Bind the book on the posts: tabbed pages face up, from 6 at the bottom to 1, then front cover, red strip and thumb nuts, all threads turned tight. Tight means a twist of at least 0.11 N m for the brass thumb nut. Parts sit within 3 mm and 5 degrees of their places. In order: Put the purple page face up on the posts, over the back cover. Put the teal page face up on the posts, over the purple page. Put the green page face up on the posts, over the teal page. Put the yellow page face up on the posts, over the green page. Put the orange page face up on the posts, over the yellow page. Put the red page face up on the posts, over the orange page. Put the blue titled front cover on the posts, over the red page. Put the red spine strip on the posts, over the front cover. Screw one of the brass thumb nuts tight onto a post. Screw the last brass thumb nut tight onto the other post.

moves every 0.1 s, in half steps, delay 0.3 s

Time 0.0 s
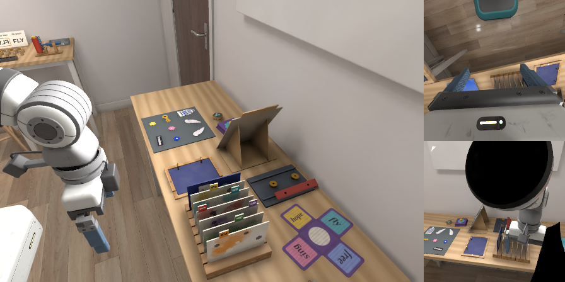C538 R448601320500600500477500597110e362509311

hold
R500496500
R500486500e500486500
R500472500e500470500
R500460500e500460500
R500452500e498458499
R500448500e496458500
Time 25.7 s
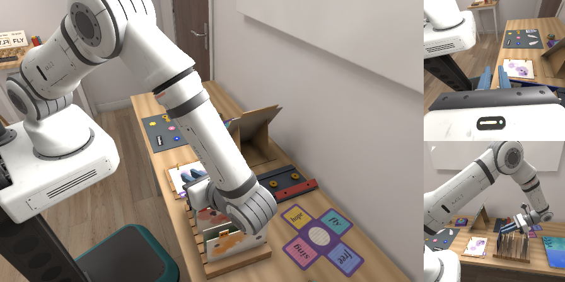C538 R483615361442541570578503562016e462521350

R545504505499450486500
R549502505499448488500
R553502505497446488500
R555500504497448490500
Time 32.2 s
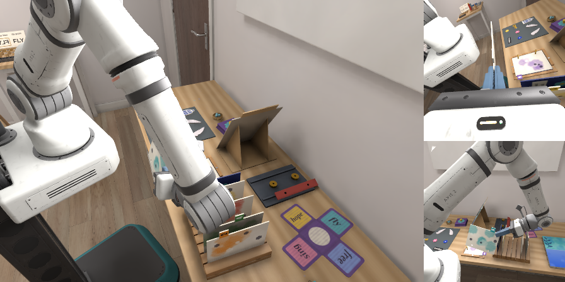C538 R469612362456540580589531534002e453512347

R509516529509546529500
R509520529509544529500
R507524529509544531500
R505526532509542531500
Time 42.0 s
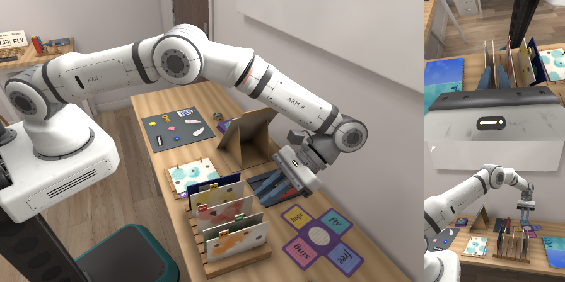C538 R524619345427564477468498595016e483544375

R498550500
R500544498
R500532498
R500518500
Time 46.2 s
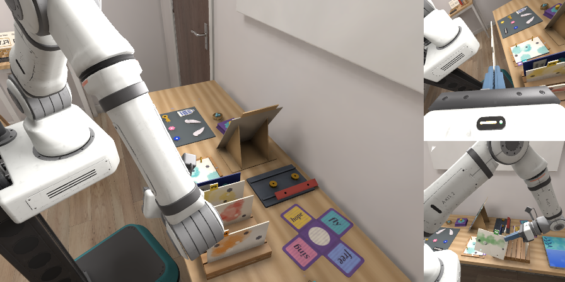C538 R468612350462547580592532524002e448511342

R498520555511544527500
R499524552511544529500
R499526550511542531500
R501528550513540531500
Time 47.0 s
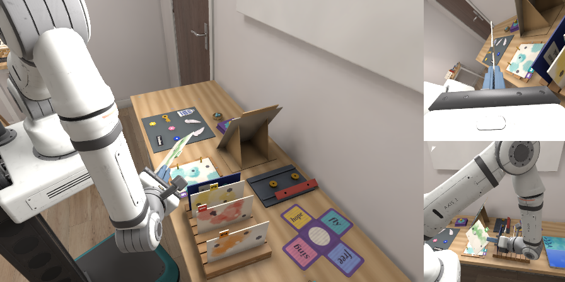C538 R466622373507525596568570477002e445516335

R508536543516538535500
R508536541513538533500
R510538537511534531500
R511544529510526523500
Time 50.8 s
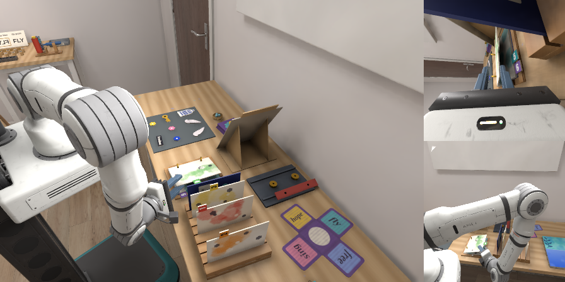C538 R472654392548519586513595472029e459553326

hold
R495498492
R490498483
R483496472
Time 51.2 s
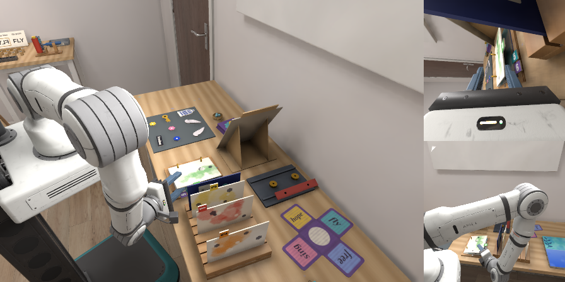C538 R472654392548519586513595472045e459553326

R478492460500500500471
R477474456
R478456460500498498500
R485442473497490490500
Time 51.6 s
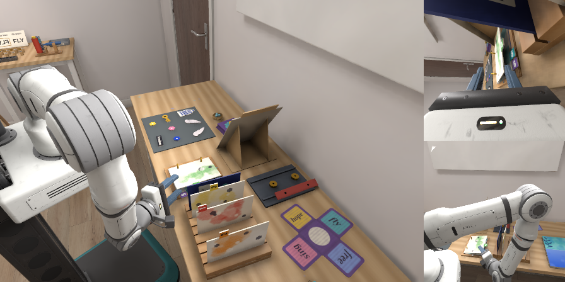C538 R469654387548519586513595472045e455552322

R495436486492480483500
R502440496489470473500
R502448502489464467500
R504454504488462465500
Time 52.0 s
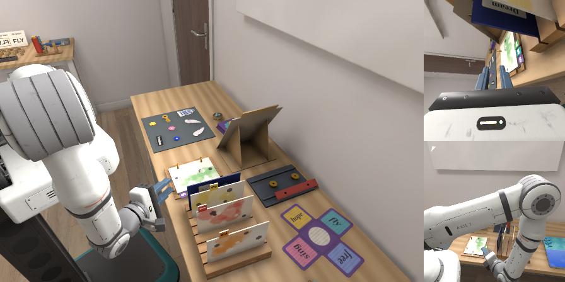C538 R465643380545518588519594471018e446542318

R506454501488462463500
R506456501488462463500
R506458499488460465500
R508462497491460467500
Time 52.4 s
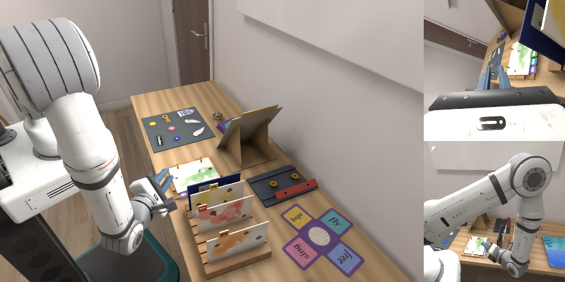C538 R466632380525519595548583471016e448530326

R512466495491460467500
R511470493491458467500
R513474493491456469500
R515476492493456471500
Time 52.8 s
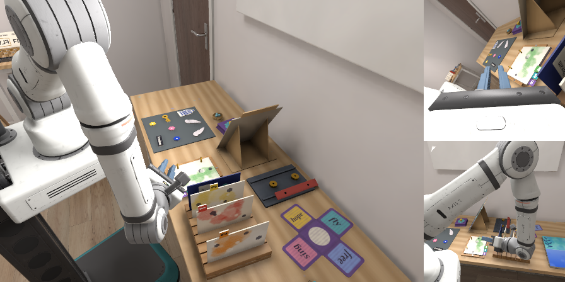C538 R467623380501523597575564484016e450520336

R519480490493456471500
R521484488495454472500
R523488488495454474500
R529490487495454474500
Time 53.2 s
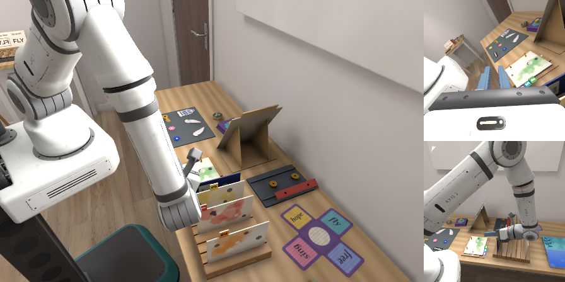C538 R471617378476533591589544508016e453514346

R531494487498452476500
R533498487500452478500
R537502488500452478500
R539504488500450480500
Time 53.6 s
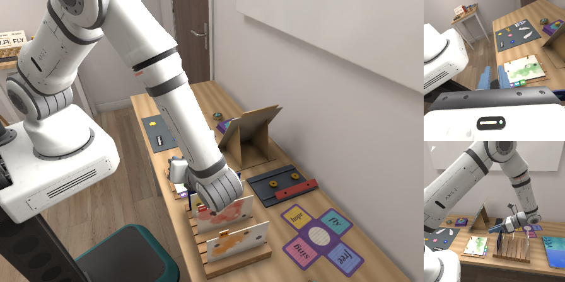C538 R476615375453543577588527538016e458512354

R541504488500450482500
R543504490502450484500
R543504492505448485500
R546504493505448487500
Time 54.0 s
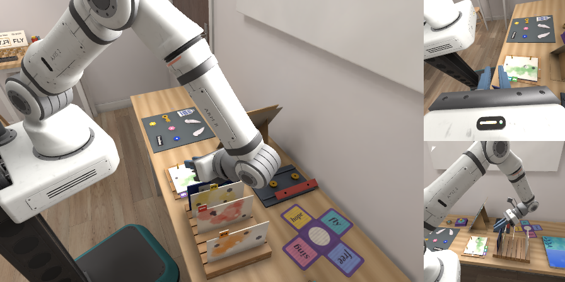C538 R484615372436552556571514569016e464515362

R548502495505448489500
R550502497505448491500
R550502499505448493500
R552502501505446493500
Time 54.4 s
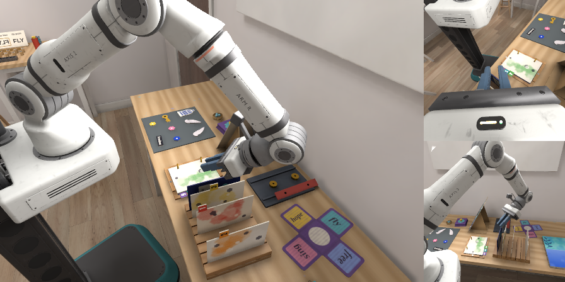C538 R494616371424558530541506591016e470519371

R552502501506446495500
R552502501506448495500
R548502501506452495500
R536502500504464496500
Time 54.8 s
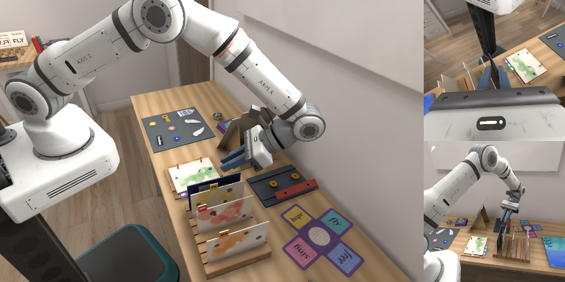C538 R506616371421562501501500600016e476525380

R522500500502478498500
R510500499
R504500500500498500500
hold
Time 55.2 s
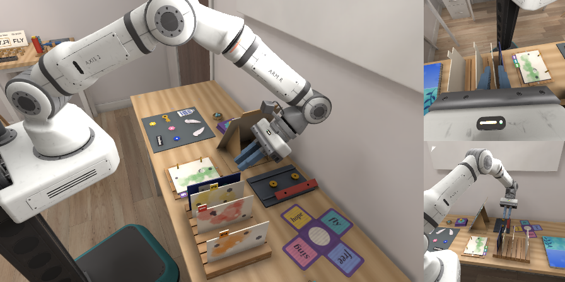C538 R515616371426564479471497596016e479529388

hold
R500506500
R500516500
R498528500
R498538500
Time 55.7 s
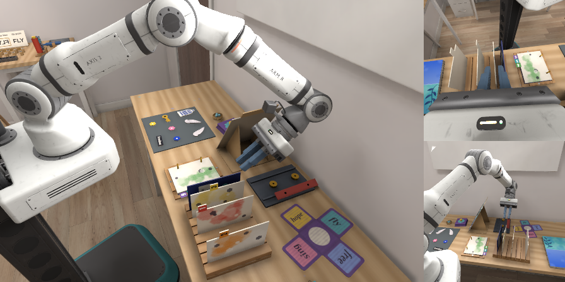C538 R516616371427564477468497595016e480530389

R498548500
R500552502
R500550502500498498500
R500544500
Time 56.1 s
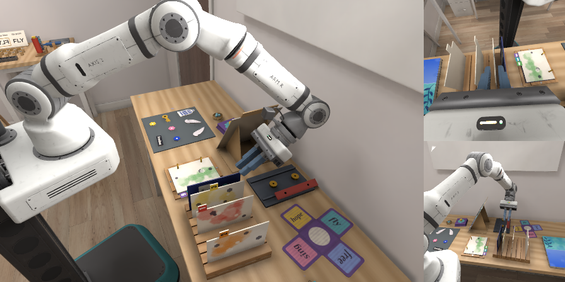C538 R516622371427564477468497595016e481533389

R500532500
R500518500
R500508500
hold
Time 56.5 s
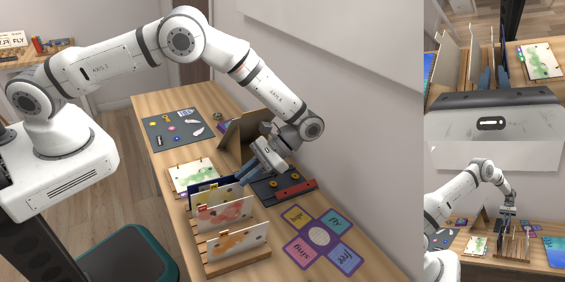C538 R516633371427564477468498595016e484540389

hold
R500500500500500500484
hold
hold
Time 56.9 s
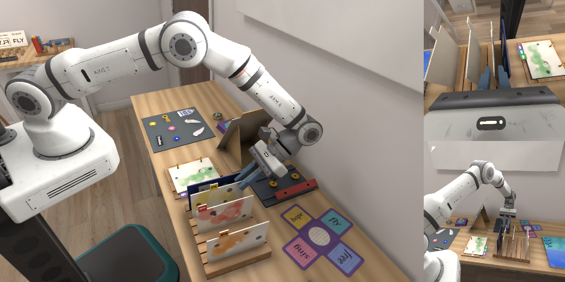C538 R516636371427565477468498595016e484541389

hold
hold
hold
R500486500
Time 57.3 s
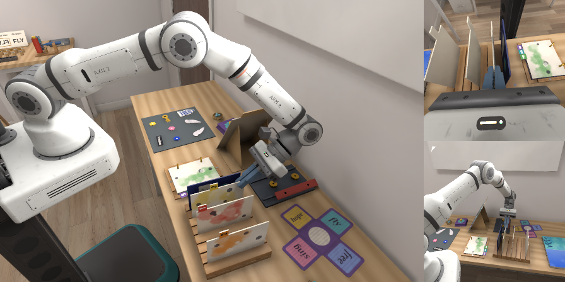C538 R516636371427564477468498595002e484542389

R498470498
R494446497
R487424495
R475406492
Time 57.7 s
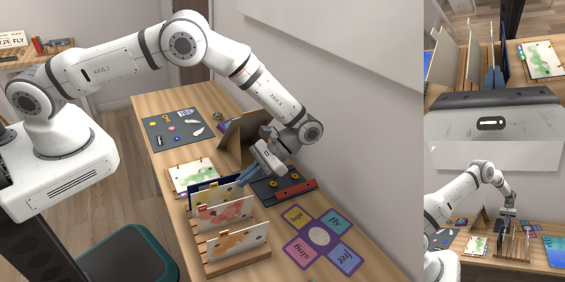C538 R516634371427565477468498595002e484541389

R463396488500502500500
R457400488500506500500
R457412492498512502500
R462436502498524502500
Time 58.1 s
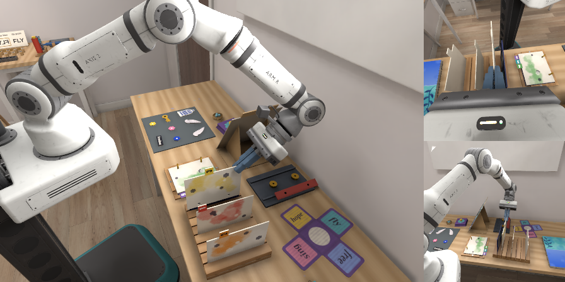C538 R512617370427565477468498595002e479528389

R467458509498534500500
R469478515496542500500
R470490521496548500500
R470498523496552500500
